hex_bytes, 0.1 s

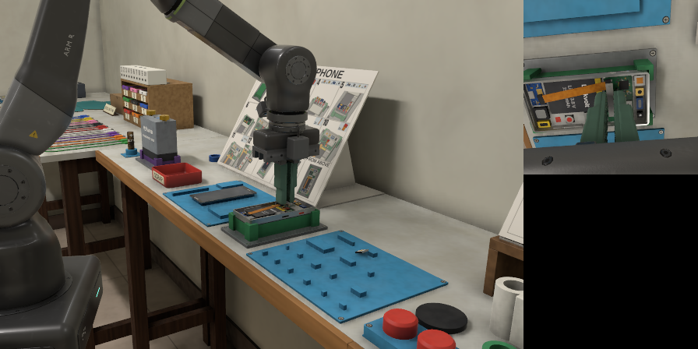R 42 280 866, -1 100 1, 85 0 52, 6. Camera 333, 0 27 96, 100 0 0

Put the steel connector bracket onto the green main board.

7FC7F980C80C811802F11
